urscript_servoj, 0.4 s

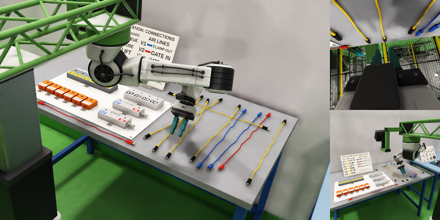R joints 66 91 -118 120 109 -97 44, 583 -161 932, -71 -9 -70, 12 -99 0, 26. Torso joints 478. Base. Camera -558 -688 1813, 76 39 -53, 50 -86 8
servoj([1.1529, 1.5888, -2.0638, 2.0937, 1.9029, -1.6938, 0.7721])
rq_move(185)
set_torso([0.478])
set_base([0.000, 0.000, 0.0000])

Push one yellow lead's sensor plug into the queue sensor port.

servoj([1.2374, 1.5395, -2.1697, 2.1765, 1.7771, -1.6293, 0.8106])
set_base([0.000, 0.000, 0.0001])
